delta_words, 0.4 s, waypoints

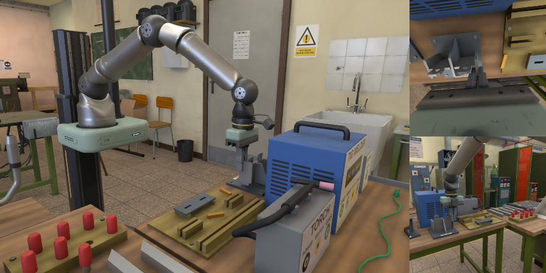R 113 283 773, 0 100 0, -65 0 -76, 4. Camera 354, 0 24 97, 100 -1 0

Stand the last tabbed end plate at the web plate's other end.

R right 1 down 9 tipaway 0 close 4
